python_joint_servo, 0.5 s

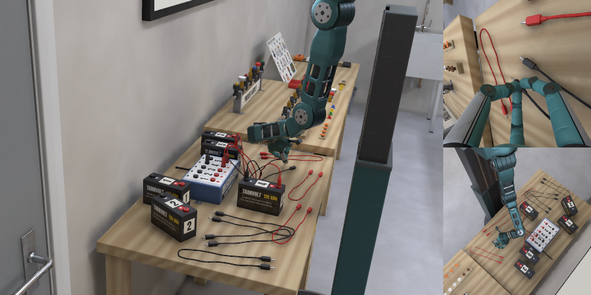R joints 28 0 64 -75 -88 -55, 213 -290 47, -23 -55 -80, 54 62 -58, 4, tips 0 -3 150, 12 7 151, -12 7 152. Torso joints 843. Base. Camera -56 1632 888, 25 -89 -39, -95 -30 6
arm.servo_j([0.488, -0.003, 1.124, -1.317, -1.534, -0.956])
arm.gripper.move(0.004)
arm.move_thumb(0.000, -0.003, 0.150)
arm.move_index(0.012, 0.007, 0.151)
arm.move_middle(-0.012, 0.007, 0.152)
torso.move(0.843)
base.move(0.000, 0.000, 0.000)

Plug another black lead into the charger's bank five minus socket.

arm.servo_j([0.612, -0.079, 1.688, -0.965, -1.761, -1.215])
arm.gripper.move(0.000)
arm.move_thumb(0.000, 0.003, 0.146)
arm.move_index(-0.002, -0.001, 0.143)
arm.move_middle(0.003, -0.002, 0.143)
